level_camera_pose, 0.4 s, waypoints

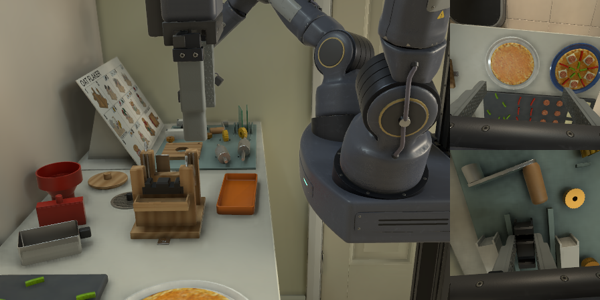R -115 431 1430, 0 100 0, -12 0 -99, 25. L -29 124 461, 0 100 0, -4 0 -100, 110. Base. Camera 1304, -1 34 94, 100 4 0
R471608608500600500488500401025 L493531365500600500496500400110 B500500500

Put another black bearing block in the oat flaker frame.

R471597601500600500488500401022
